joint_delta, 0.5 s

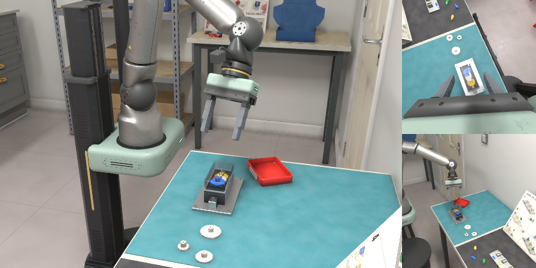R joints 29 10 -5 105 -31 60 -92, 379 -348 964, -15 -46 -88, -95 30 0, 69. Torso joints 363. Camera 551 -1194 1340, -23 89 -41, 97 25 0

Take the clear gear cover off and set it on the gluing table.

R465503484643276321611495
